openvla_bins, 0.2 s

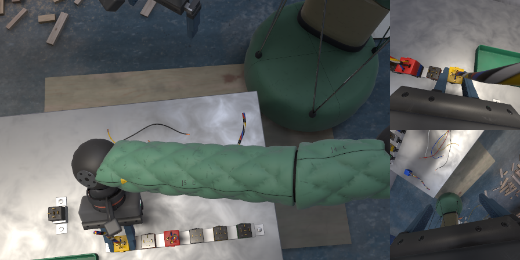R -55 -199 737, 1 28 96, -85 -51 15, 110. L -146 229 868, 11 82 57, -99 12 2, 29. Camera 961, -1 -28 -96

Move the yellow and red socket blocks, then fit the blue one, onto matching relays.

127 128 128 128 128 128 255 129 129 128 133 117 131 0
